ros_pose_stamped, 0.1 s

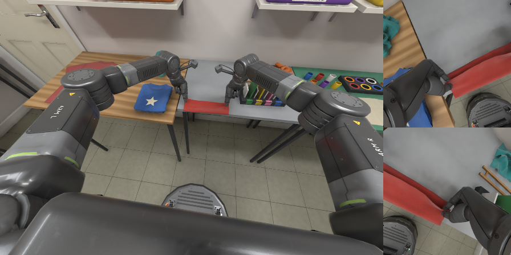R 595 -107 39, -46 5 -88, 89 0 -46, 0, tips 15 39 125, 18 52 126, 7 45 63, -10 43 56, -22 42 51. L 595 118 39, -46 -22 -86, -88 0 47, 0, tips 16 -39 125, 17 -53 126, 7 -45 63, -10 -43 56, -22 -42 51. Base. Head 8 54. Camera 100 10 555, 52 8 -85, 14 -99 -1
right_pose: {position: {x: 0.5952, y: -0.1066, z: 0.0390}, orientation: {x: -0.692, y: -0.681, z: 0.150, w: 0.187}}
right_gripper: {position: 0.0000}
right_thumb: {thumb_x: 0.0150, thumb_y: 0.0392, thumb_z: 0.1250}
right_index: {index_x: 0.0182, index_y: 0.0523, index_z: 0.1260}
right_middle: {middle_x: 0.0066, middle_y: 0.0449, middle_z: 0.0626}
right_ring: {ring_x: -0.0100, ring_y: 0.0432, ring_z: 0.0559}
right_little: {little_x: -0.0218, little_y: 0.0417, little_z: 0.0511}
left_pose: {position: {x: 0.5947, y: 0.1178, z: 0.0393}, orientation: {x: 0.701, y: -0.662, z: -0.093, w: 0.249}}
left_gripper: {position: 0.0000}
left_thumb: {thumb_x: 0.0155, thumb_y: -0.0387, thumb_z: 0.1249}
left_index: {index_x: 0.0174, index_y: -0.0533, index_z: 0.1261}
left_middle: {middle_x: 0.0065, middle_y: -0.0447, middle_z: 0.0630}
left_ring: {ring_x: -0.0100, ring_y: -0.0427, ring_z: 0.0556}
left_little: {little_x: -0.0218, little_y: -0.0417, little_z: 0.0507}
base: {forward: 0.0000, left: 0.0000, turn_left: 0.000}
head: {pan: 0.139, tilt: 0.943}

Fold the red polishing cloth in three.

right_pose: {position: {x: 0.6009, y: -0.1067, z: 0.0311}, orientation: {x: -0.687, y: -0.675, z: 0.172, w: 0.209}}
right_gripper: {position: 0.0005}
right_thumb: {thumb_x: 0.0166, thumb_y: 0.0540, thumb_z: 0.1205}
right_index: {index_x: 0.0192, index_y: 0.0384, index_z: 0.1212}
right_middle: {middle_x: 0.0066, middle_y: 0.0447, middle_z: 0.0627}
right_ring: {ring_x: -0.0102, ring_y: 0.0434, ring_z: 0.0557}
right_little: {little_x: -0.0215, little_y: 0.0417, little_z: 0.0511}
left_pose: {position: {x: 0.5994, y: 0.1175, z: 0.0303}, orientation: {x: 0.697, y: -0.654, z: -0.115, w: 0.269}}
left_thumb: {thumb_x: 0.0167, thumb_y: -0.0525, thumb_z: 0.1201}
left_index: {index_x: 0.0191, index_y: -0.0383, index_z: 0.1203}
left_middle: {middle_x: 0.0065, middle_y: -0.0442, middle_z: 0.0634}
left_ring: {ring_x: -0.0100, ring_y: -0.0425, ring_z: 0.0559}
left_little: {little_x: -0.0214, little_y: -0.0417, little_z: 0.0507}
head: {pan: 0.139, tilt: 0.942}
